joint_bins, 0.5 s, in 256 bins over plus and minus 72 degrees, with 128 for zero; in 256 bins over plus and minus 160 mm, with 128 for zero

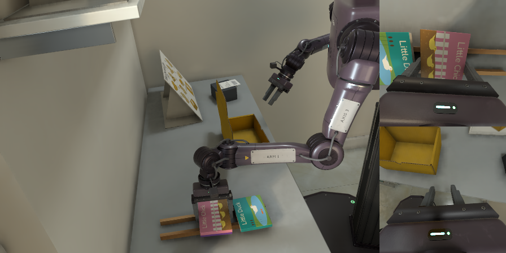R joints -43 50 7 133 -34 -28 45, 357 -204 106, 53 37 -76, 57 -82 0, 40. L joints 12 17 5 79 33 -96 65, 477 451 35, -7 20 -98, 95 31 0, 100. Torso joints 744. Base. Camera 253 1125 850, 30 -78 -54, -95 -28 -13

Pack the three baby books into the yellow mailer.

127 128 128 128 128 128 128 92 117 134 125 149 133 115 131 208 128 128 128 128
